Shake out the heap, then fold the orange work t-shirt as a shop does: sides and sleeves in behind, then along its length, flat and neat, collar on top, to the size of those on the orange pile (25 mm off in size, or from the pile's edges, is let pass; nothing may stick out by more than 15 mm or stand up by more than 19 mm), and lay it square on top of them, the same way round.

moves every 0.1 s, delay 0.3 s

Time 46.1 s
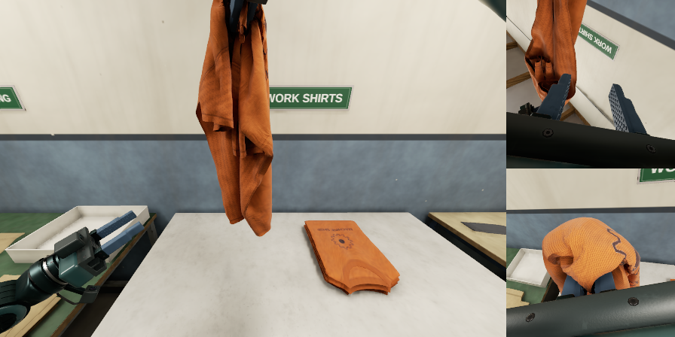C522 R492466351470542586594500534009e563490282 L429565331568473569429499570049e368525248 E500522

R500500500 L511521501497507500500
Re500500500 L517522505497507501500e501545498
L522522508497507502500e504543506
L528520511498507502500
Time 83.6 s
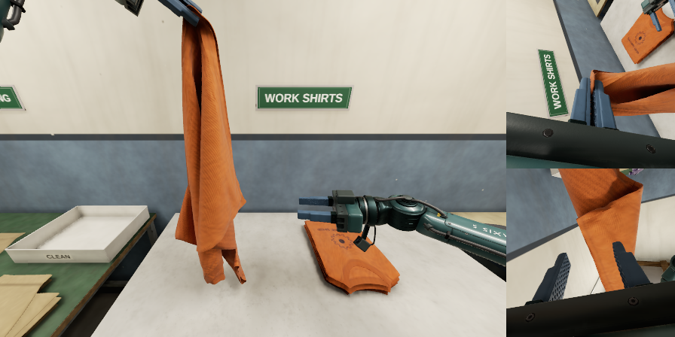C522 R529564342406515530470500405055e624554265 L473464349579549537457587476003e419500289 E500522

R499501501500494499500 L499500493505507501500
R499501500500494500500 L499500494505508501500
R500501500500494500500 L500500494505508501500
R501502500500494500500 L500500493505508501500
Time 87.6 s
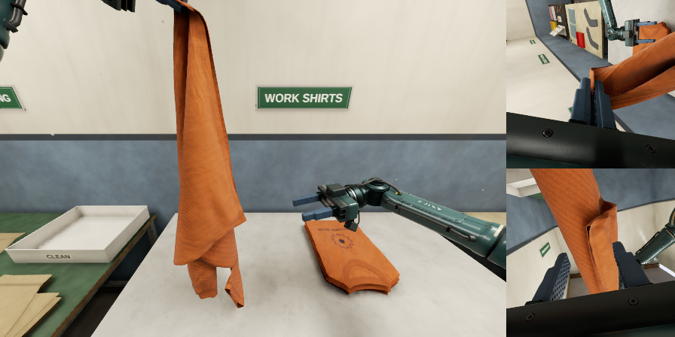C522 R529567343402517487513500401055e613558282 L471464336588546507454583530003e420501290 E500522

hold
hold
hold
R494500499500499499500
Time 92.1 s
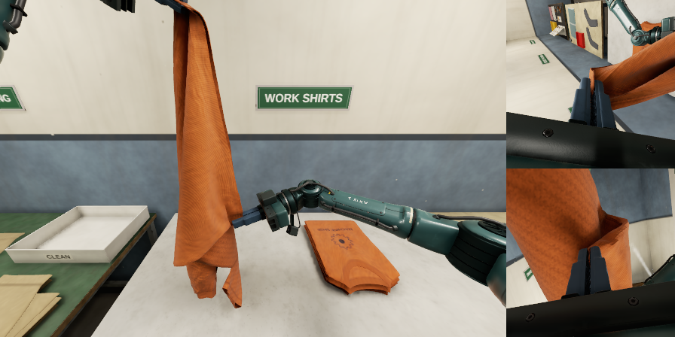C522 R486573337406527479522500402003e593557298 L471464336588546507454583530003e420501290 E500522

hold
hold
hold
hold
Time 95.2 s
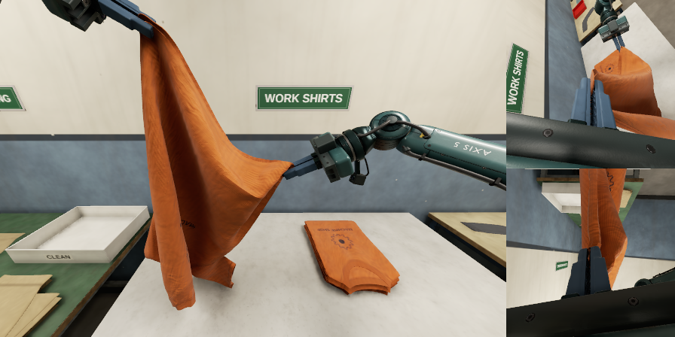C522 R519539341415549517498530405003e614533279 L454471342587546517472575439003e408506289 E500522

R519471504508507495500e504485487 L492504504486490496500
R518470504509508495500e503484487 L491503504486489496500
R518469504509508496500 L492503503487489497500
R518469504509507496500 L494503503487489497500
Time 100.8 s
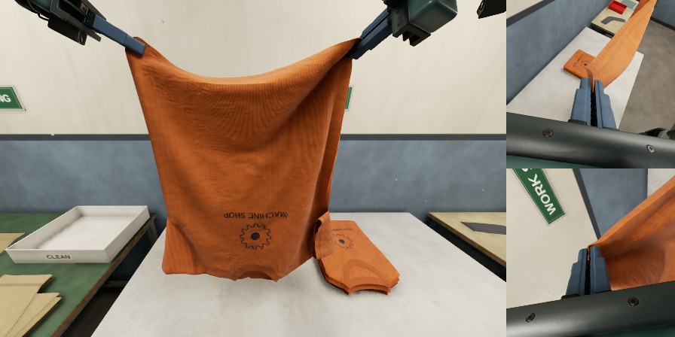C522 R549478348470547583491585449003e607501264 L445477348583547530534501406003e400511287 E500522

hold
hold
hold
hold
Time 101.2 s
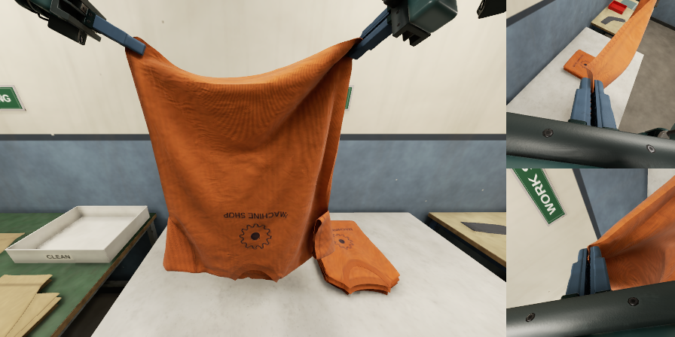C522 R549478348470547583491585449003e607501264 L445477348583547530534501406003e400511287 E500522

hold
R501499499 L499500500
R503499499 L497501500
R504499500 L496501500
R504500500 L496500499500501500500
R504500500 L496500499
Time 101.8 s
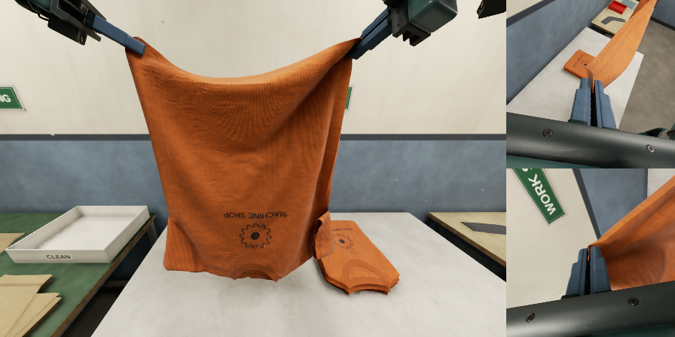C522 R549478348470547583491585449003e607501263 L445477348583547530534501406003e400511287 E500522

R504500500 L496500500499501500500
R504499500 L496500500499501500500
R504499500 L496500500
R504499500 L496500500500501500500
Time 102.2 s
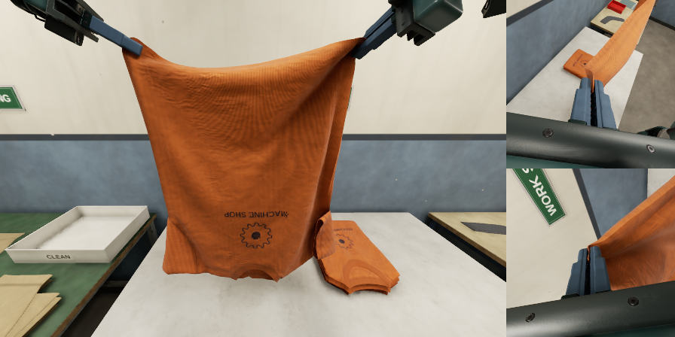C522 R551478347470547583491585449003e608501263 L443477348583547529533501405003e400511286 E500522

R504500500 L496500499
R504500500 L496500499
R504500499 L496500500500501500500
R503499499 L497500500
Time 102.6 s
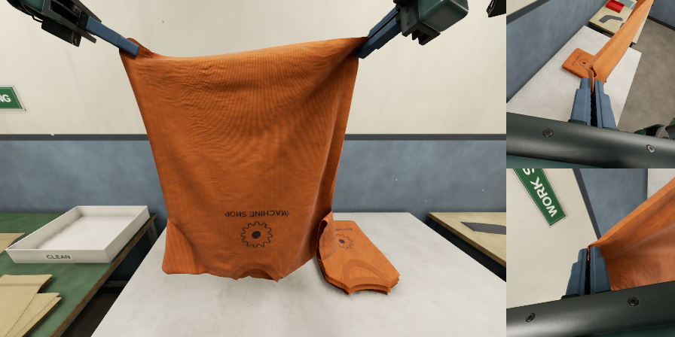C522 R552477347470547583491585449003e608502263 L441478348584547528531500405003e400510286 E500522

hold
hold
L499500500
hold
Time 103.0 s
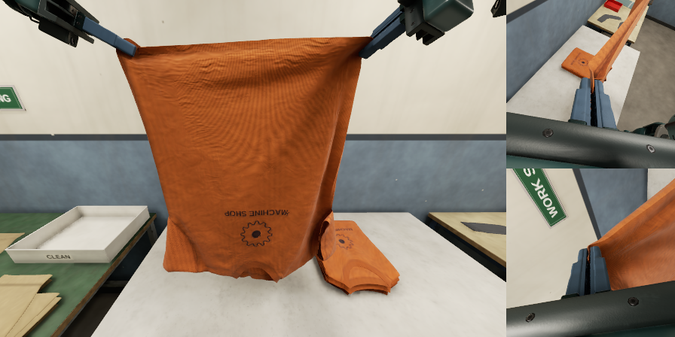C522 R553477347470547583491585449003e609502263 L440478348584547526530500405003e401510286 E500522

hold
R500500500
hold
hold
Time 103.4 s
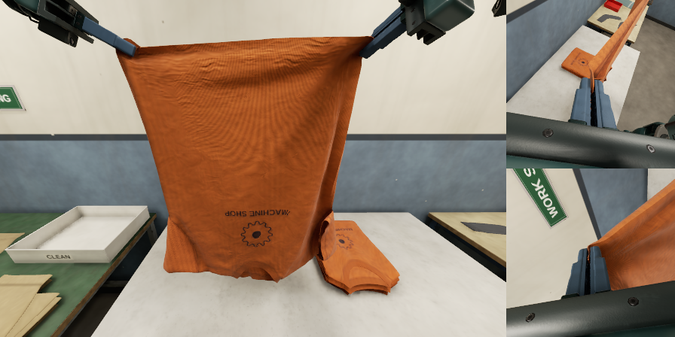C522 R554477347470547583491585449003e609502263 L440478348584547527530500405003e401510286 E500522

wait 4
R500499498497499502500 L500499497
R500499495493498504500 L500499494
R499499491489497507500 L500498491
R499498488487497510500 L500497488500501500500
R499498487485497511500 L500497487
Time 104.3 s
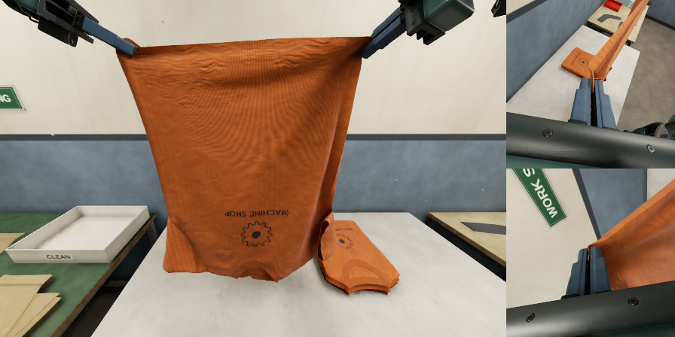C522 R554477347470548583490585448003e609502263 L440478348584547526530500405003e401510286 E500522

R500498487485497511500 L500497486500501500500
R499498487484496511500e494495502 L500497487500501500500
R499497487484496511500 L500497487
R499496487485496511500 L501497487500502500500
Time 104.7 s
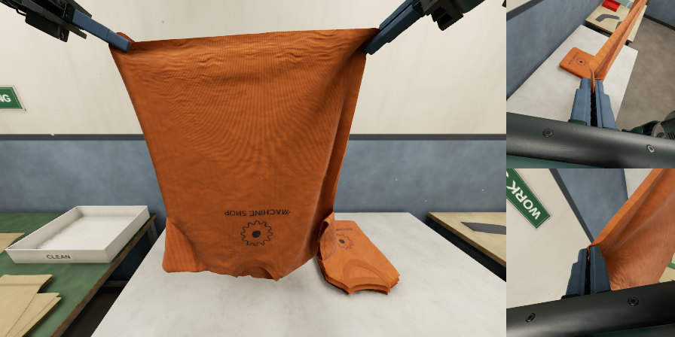C522 R553477343460557572483572433003e607501264 L440477344584547526529500404003e398511285 E500522

R500497487485497511500 L500497487
R499497487484497511500 L500497487
R499497487484496511500 L500497487500501500500
R499496487485496511500 L500497487
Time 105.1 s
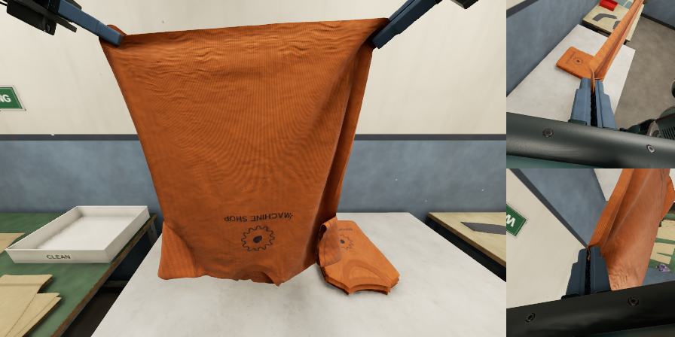C522 R553476338446564556477552418003e605499266 L440476338585547525528500404003e395513284 E500522

R500496487486497511500 L500498488500501500500
R500496490488498509500 L501498490500501500500e495499494
R500497493491498506500 L500498492
R500499496495498503500
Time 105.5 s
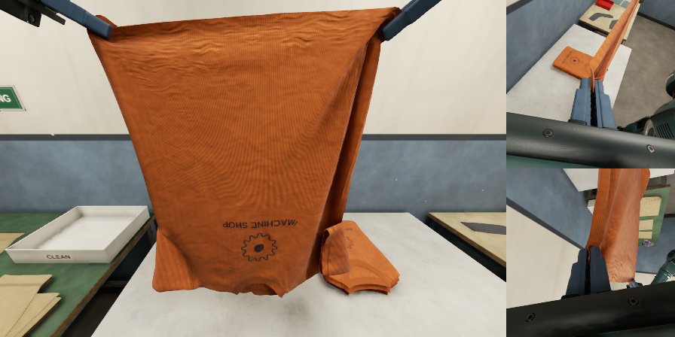C522 R552475332434564538475529408003e602499268 L440474333585547524527500404003e392513282 E500522

hold
L500500500
hold
hold
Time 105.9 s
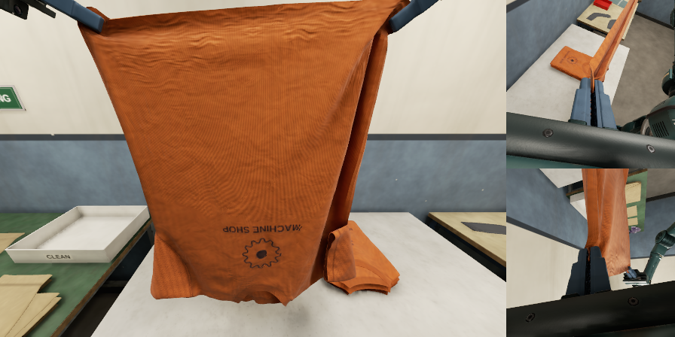C522 R552473329427562527476514404003e601500270 L441473330585547523526500403003e391513280 E500522

hold
R500489510500501501500 L500491510500501500500
R500483516 L500484516
R499496505 L501497505
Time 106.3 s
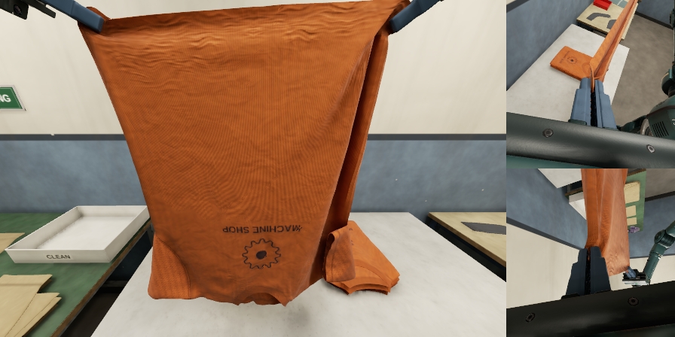C522 R552474329426562527476514404003e601500270 L441473330585547523526500403003e391513280 E500522

R500516487 L500516487
R501526474 L499526474
R501527470 L499527471
R500528472e533523479 L499528472499500500500
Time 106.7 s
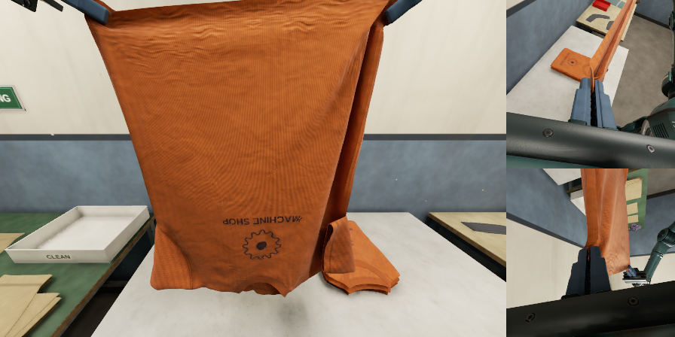C522 R552470332426562527476514404003e596497272 L441470333586547522525500403003e396509281 E500522

R500528473e529522479 L499528474
R500529472e526522480 L499529473
R501522477e519518484 L500523477
R500511488 L500512487
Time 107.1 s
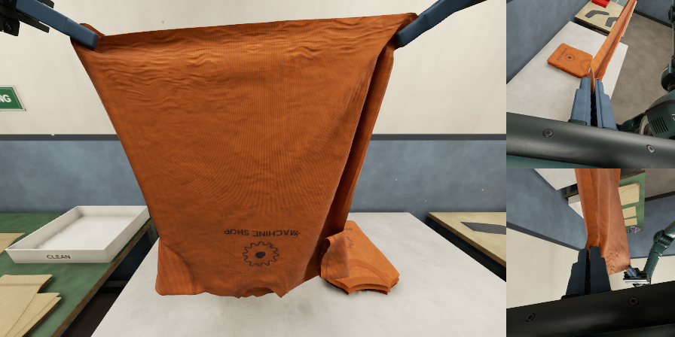C522 R552481322426561529475514404003e611507265 L441481323586547522525500403003e383522277 E500522

R500498502 L500498502
R500485516 L500484516
R501476524 L500476524500501501500
R500473526 L500473526
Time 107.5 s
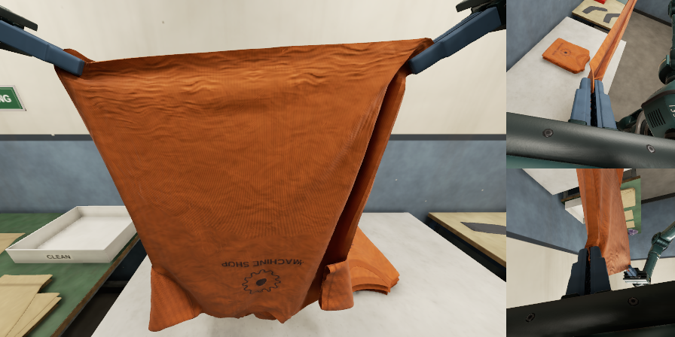C522 R552490314426561528475514404003e619513259 L441490315585547523526500403003e375530270 E500522

R500472526 L500472526
R500472526 L500472525
R501472527 L499472526
R501474525 L499475524
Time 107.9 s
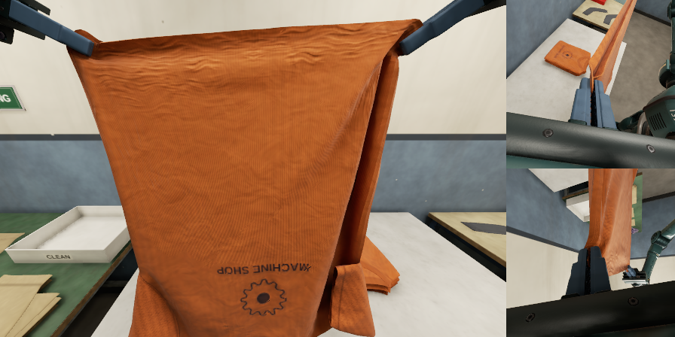C522 R552481322426562528476514404003e611507265 L441481323585547521524500403003e383522277 E500522

R501484515 L500484515
R501495504 L499496504
R501509490 L499510490
R501520479 L499520480
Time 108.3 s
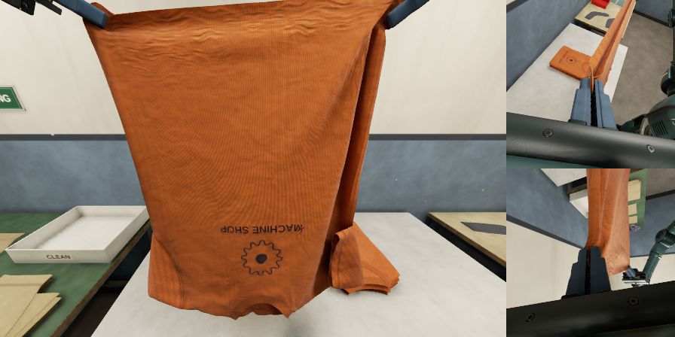C522 R552470332426562527476514404003e595496273 L441470333586547521524500403003e397508282 E500522

R501526474 L499526475
R501527472499500501500e538524479 L499528473
R500528472e533523478 L499529473
R500528473 L499528473
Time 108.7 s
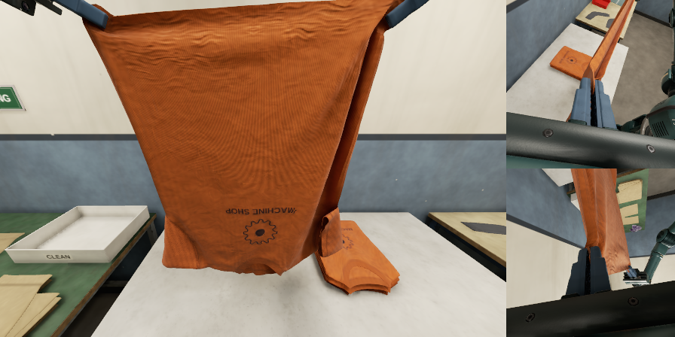C522 R552473330427562528475514404003e600499271 L441473331585547522524500403003e393512282 E500522

R501527473 L499527473
R501521478 L500522478
R501511488 L500511488
R501493507 L499493506
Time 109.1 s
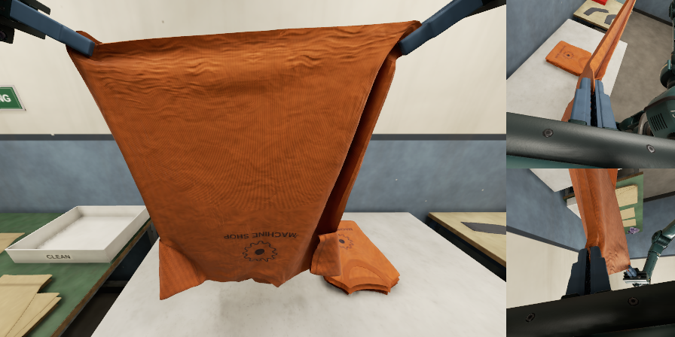C522 R552484319426561528475514404003e614509263 L441484320585547522525500403003e381525276 E500522

R501471528 L499471527e523473520
R500460538 L500460538e535460525
R499465535 L501464534
R500475524 L500476523
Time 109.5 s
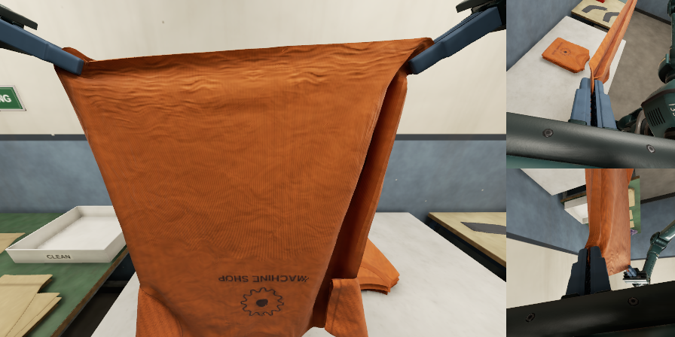C522 R552488315426561528475514404003e618513260 L441488316585547522525500403003e377529273 E500522

R501487511 L500488510
L499496503
hold
hold
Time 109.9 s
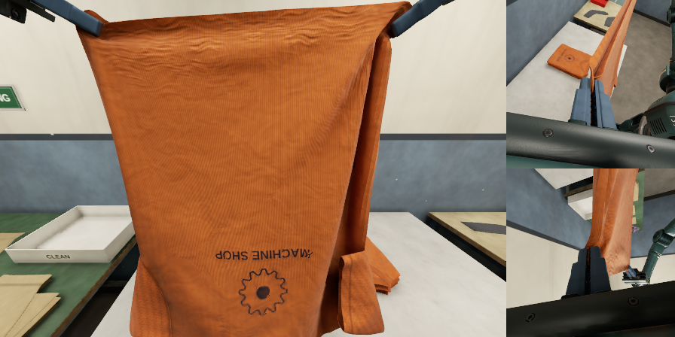C522 R552475328426562527476513404003e603501269 L441475328585547521524500403003e391514280 E500522

hold
hold
hold
hold
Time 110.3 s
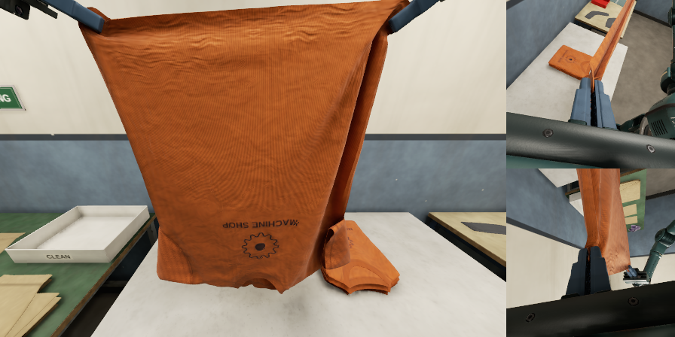C522 R552474329426561528475513404003e602500270 L441474329585547521524500403003e392513281 E500522

L500500500
hold
hold
hold
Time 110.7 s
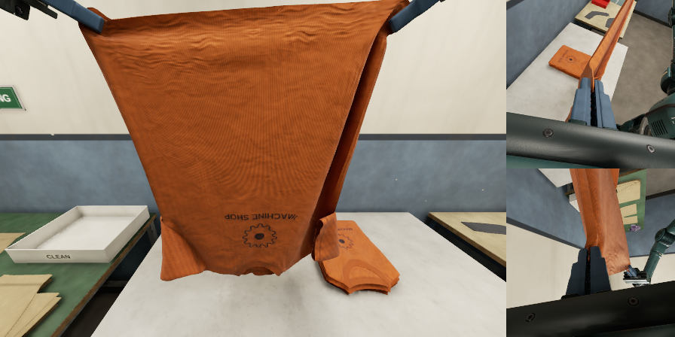C522 R552474329426561528475513404003e602500270 L441474329585547521524500403003e392513281 E500522

hold
hold
hold
hold
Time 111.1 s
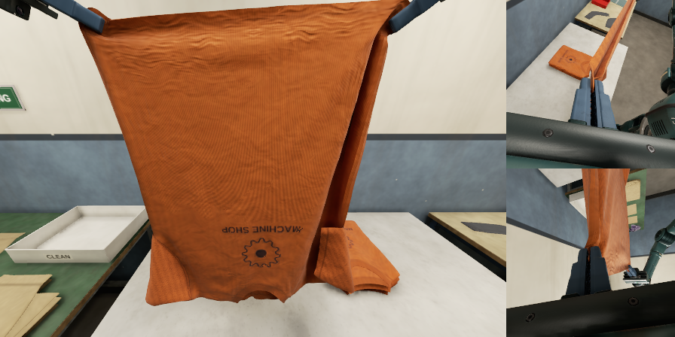C522 R552474329426561528475513404003e602500270 L441474330585547521524500403003e392513281 E500522

hold
hold
hold
hold
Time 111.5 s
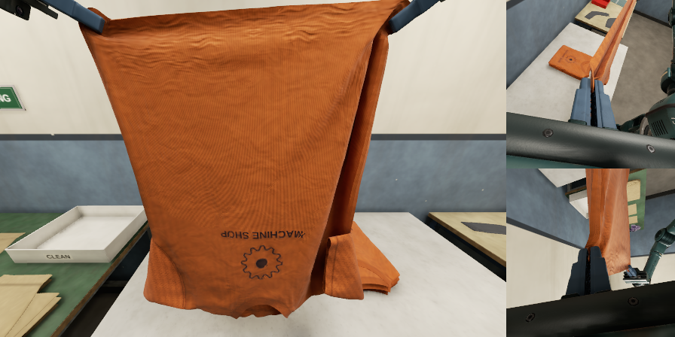C522 R552474329426561528475513404003e602500270 L441474330585547521524500403003e392513281 E500522

hold
hold
hold
hold
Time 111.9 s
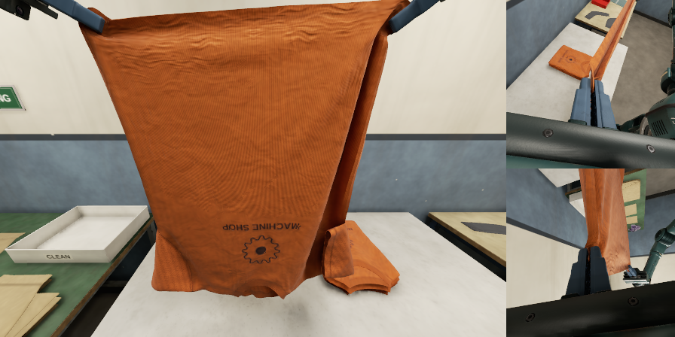C522 R552474329426561528475513404003e602500270 L441474330585547521524500403003e392513281 E500522

hold
hold
hold
hold
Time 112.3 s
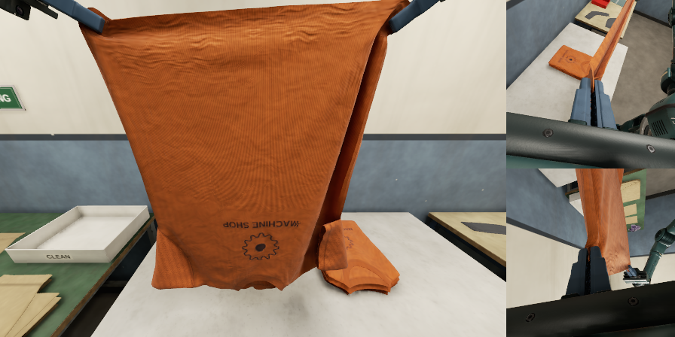C522 R552474329426561528475513404003e602500270 L441474330585547521524500403003e392513281 E500522

hold
hold
hold
hold
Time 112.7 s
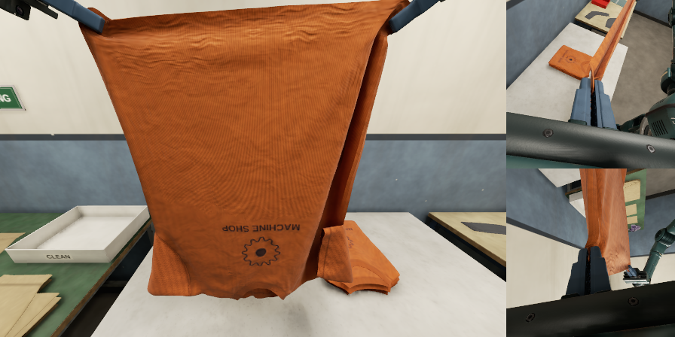C522 R552474329426561528475513404003e602500270 L441474330585547521524500403003e392513281 E500522

hold
hold
hold
hold
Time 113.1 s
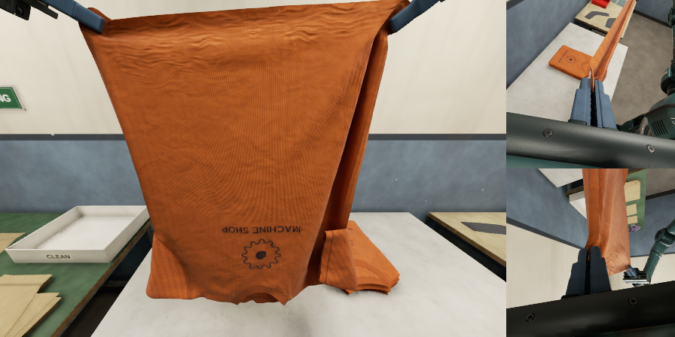C522 R552474329426561528475513404003e602500270 L441474330585547521524500403003e392513281 E500522

hold
hold
hold
hold
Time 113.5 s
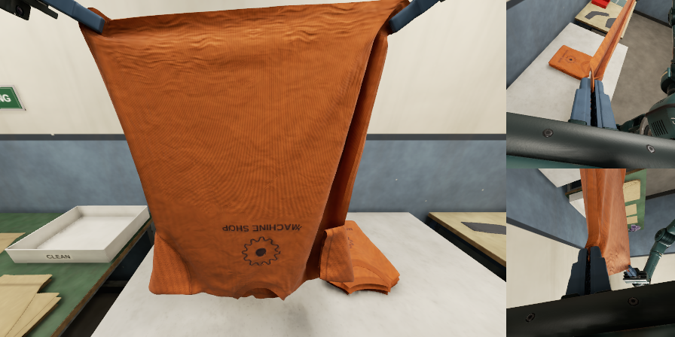C522 R552474329426561528475513404003e602500270 L441474330585547521524500403003e392513281 E500522

hold
hold
hold
hold
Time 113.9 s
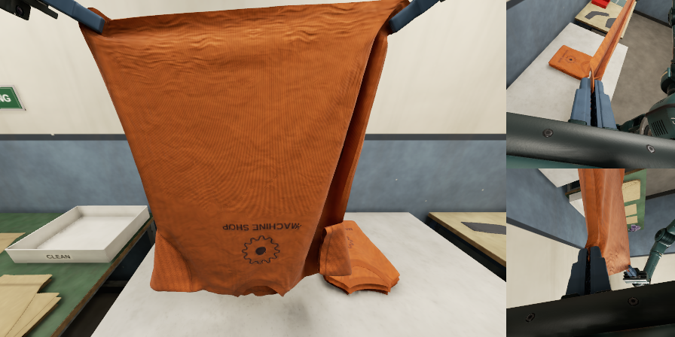C522 R552474329426561528475513404003e602500270 L441474330585547521524500403003e392513281 E500522

hold
hold
hold
hold
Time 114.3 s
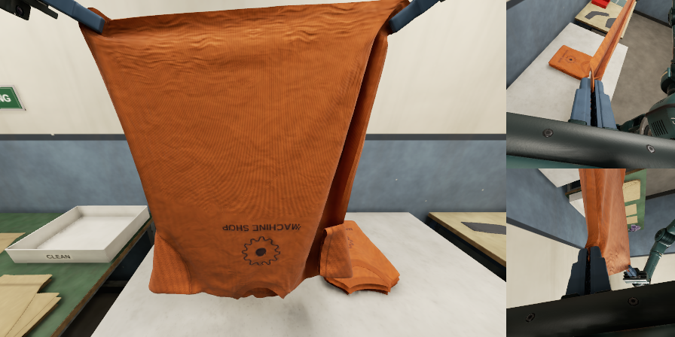C522 R552474329426561528475513404003e602500270 L441474330585547521524500403003e392513281 E500522

hold
hold
hold
hold
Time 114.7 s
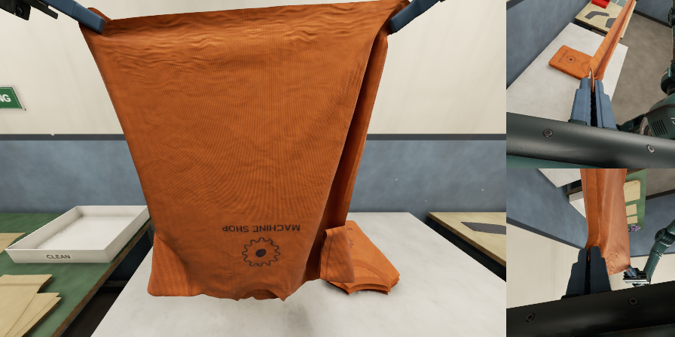C522 R552474329426561528475513404003e602500270 L441474330585547521524500403003e392513281 E500522

hold
hold
hold
hold
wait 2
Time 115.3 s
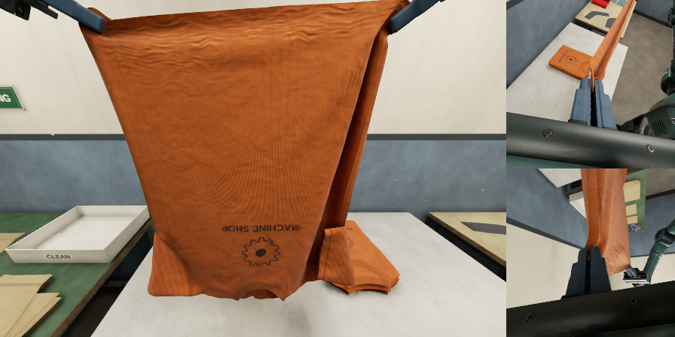C522 R552474329426561528475513404003e602500270 L441474330585547521524500403003e392513281 E500522

hold
hold
hold
hold
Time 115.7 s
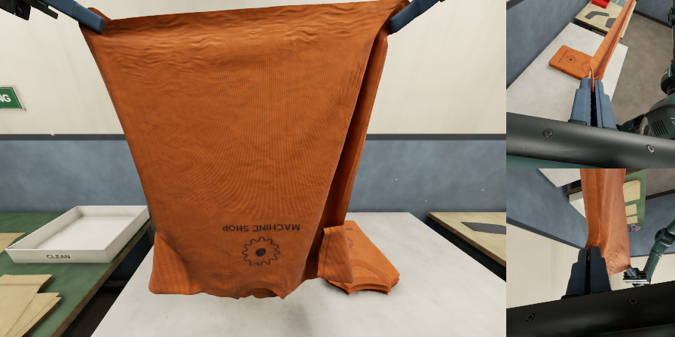C522 R552474329426561528475513404003e602500270 L441474330585547521524500403003e392513281 E500522

hold
hold
hold
hold
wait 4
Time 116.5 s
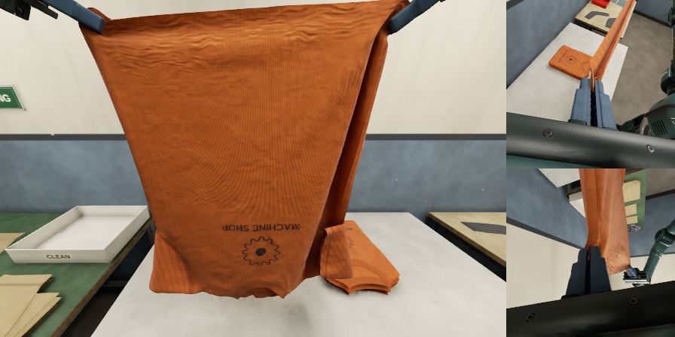C522 R552474329426561528475513404003e602500270 L441474330585547521524500403003e392513281 E500522

hold
hold
hold
hold
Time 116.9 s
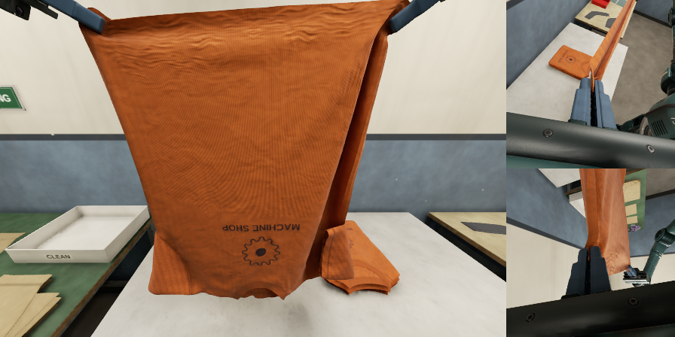C522 R552474329426561528475513404003e602500270 L441474330585547521524500403003e392513281 E500522

hold
hold
hold
hold
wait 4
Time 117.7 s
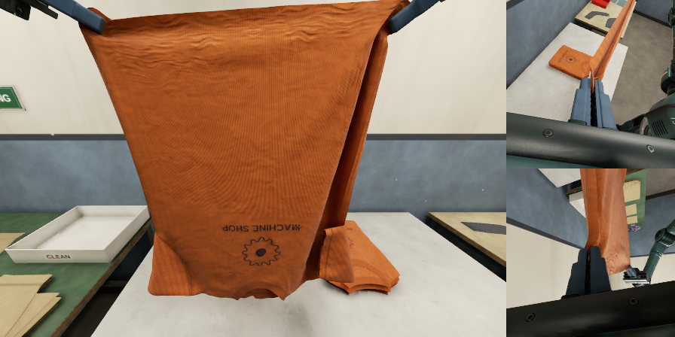C522 R552474329426561528475513404003e602500270 L441474330585547521524500403003e392513281 E500522

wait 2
R502499503502500499500 L502500499500499500500
R503500508505500497500 L504500499
R505500513508501494500 L507499499500498500500
R506501516510501493500 L509499499500497500500
R507500518511501492500 L511500499500497500500
R507501519512501492500 L511500499501497500500
